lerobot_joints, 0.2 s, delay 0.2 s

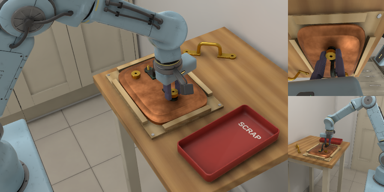R joints 31 29 28 102 -33 62 -114, 543 -95 49, 0 -1 -100, -98 -18 0, 24. Torso joints 373. Camera 198 -744 709, 29 69 -67, 89 -45 -8
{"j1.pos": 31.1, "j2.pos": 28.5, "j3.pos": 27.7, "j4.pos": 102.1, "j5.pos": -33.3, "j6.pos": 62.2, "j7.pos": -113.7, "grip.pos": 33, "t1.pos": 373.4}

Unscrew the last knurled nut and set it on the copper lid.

{"j1.pos": 38.1, "j2.pos": 31.7, "j3.pos": 37.6, "j4.pos": 100.5, "j5.pos": -40.8, "j6.pos": 65.5, "j7.pos": -156.5, "grip.pos": 20, "t1.pos": 373.5}
